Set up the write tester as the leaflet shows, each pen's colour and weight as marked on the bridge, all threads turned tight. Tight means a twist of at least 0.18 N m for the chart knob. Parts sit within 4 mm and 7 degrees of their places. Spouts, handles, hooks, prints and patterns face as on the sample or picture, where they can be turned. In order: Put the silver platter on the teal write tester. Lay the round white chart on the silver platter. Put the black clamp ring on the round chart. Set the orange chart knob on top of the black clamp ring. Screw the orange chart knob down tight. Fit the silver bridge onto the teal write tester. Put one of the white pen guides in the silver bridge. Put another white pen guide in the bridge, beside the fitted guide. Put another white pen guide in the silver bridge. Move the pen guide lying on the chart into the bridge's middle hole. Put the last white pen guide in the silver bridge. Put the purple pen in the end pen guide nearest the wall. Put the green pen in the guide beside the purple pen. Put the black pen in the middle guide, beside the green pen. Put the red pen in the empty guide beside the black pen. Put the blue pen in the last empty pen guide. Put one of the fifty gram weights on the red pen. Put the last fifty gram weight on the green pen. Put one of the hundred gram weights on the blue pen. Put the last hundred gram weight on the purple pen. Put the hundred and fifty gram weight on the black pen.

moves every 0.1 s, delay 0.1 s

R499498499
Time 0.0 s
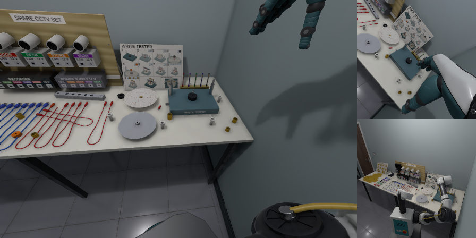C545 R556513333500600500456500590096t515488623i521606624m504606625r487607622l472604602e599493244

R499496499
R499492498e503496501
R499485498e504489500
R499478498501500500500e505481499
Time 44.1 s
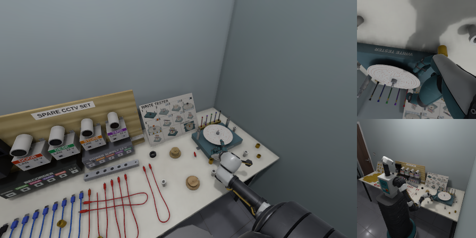C538 R562655382514507599480598496053t515513624i524581625m506581625r490540566l479539560e585622264

R457497501490514514500
R458499502490513513500
R459499502490513513500
R459499502490513514500
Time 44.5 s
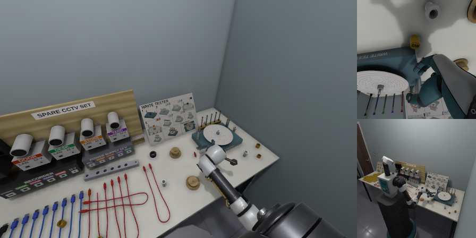C538 R547656383528524593461591489053t515513624i524581625m506581625r490540566l479539560e565632269

R459499501491514514500
R459499501491513514500
R459499501490513513500
R460498502490513513500
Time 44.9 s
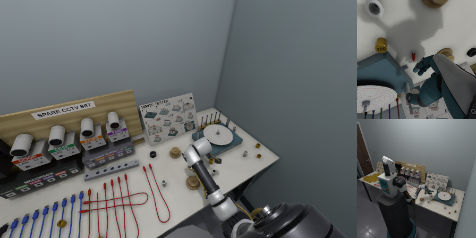C538 R532656383538541583443581486053t515513624i524581625m506581625r490540566l479539560e546634276

R460499502490513514500
R460499502490514514500
R460499502490514514500
R460499502491513514500
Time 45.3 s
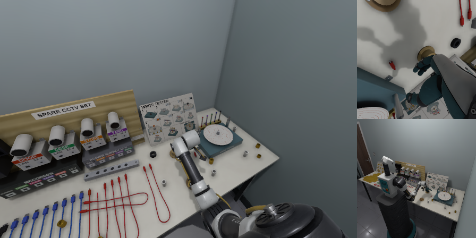C538 R517657384543558569427567488053t515513624i524581625m506581625r490540566l479539560e532632283

R460499502491513514500
R461499501491513514500
R462499501490513514500
R462499501490513514500
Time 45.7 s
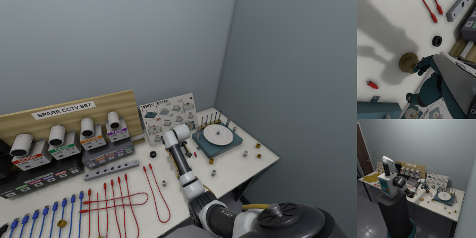C538 R502658384541574553414552495053t515513624i524581625m506581625r490540566l479539560e522627290

R462499502490513514500
R462499501491513514500
R462499501491513514500
R462499501491514514500
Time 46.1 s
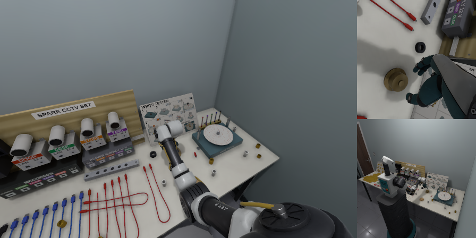C538 R488659384534587536407535505053t515513624i524581625m506581625r490540566l479539560e515622295

R462499502490513514500
R462501502490513514500
R463503502491513514500
R464508501491514514500
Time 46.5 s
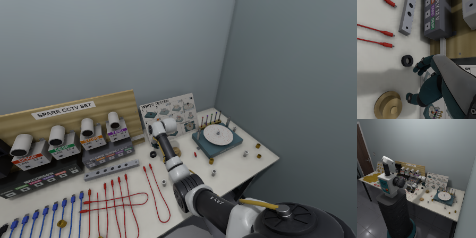C538 R473660385523595519404519519053t515513624i524581625m506581625r490540566l479539560e510617300

R467513500491513514500
R472518501491513513500
R481522501492512512500
R489522500493510510500
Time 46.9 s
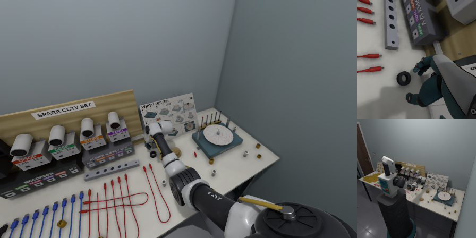C538 R461667385508600504406506534053t515513624i524581625m506581625r490540566l479539560e508613303

R496518499496507508500
R499511499498504505500
R500505499
hold
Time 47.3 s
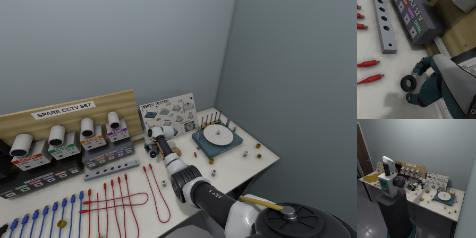C538 R460673385501600499408501540053t515513624i524581625m506581625r490540566l479539560e509612304

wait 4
R500498498
hold
hold
hold
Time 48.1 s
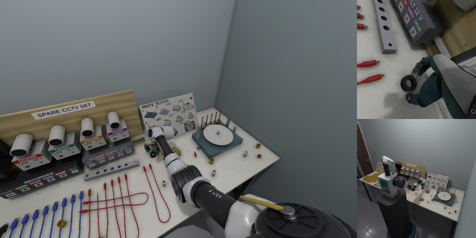C538 R460673385501600500408501540053t515513624i524581625m506581625r490540566l479539560e509613304

R498505498
R497511498
R497514498
R499512499t500506500i500495500m500495500
R500508498
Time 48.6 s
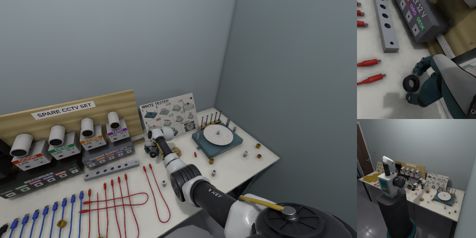C538 R459678385501600499408501540053t515513624i524581625m506581625r490540566l479539560e508611305

R500503499i500495500m500495500
Rt500504500i500495500m500495500
Rt500504500i500495500m500495500
Rt500504500i500495500m500495500
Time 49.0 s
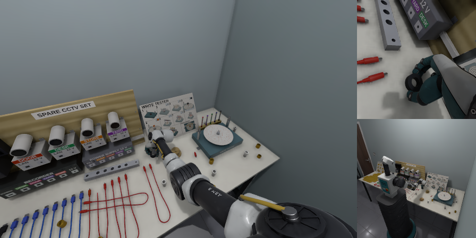C538 R459680385501600499408501540039t515519625i524573625m506573626r490540566l479539560e508611306

Rt500502500i500499500m500499500
Rt500506499i499498500m500498499r500500498l500500499
Rt501511498i499497499m500496498r500500497l501500497
Rt501512498i499495499m500495498
Rt501512498i500493499m500493499r500500497l501501497
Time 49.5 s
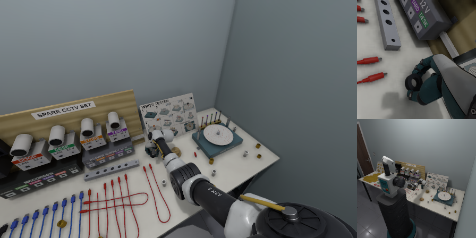C538 R459680385501600500408501540038t515520624i523573625m506573625r490540564l479539557e508611306

Rm500493499r500500497l501501497
R502493499
R506482499t501512498m500494498r500500497l500500498
R519473499500501500500
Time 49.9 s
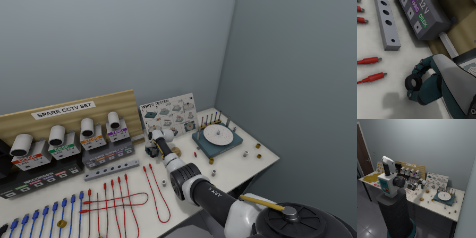C538 R460677385501600500408501540037t515520624i524572626m506572626r490540561l479540554e509612305

R536469499500502500500r500501497l500500498
R551470500500504500500
R556473501500504500500
R559475502500505500500r499501498l500501499
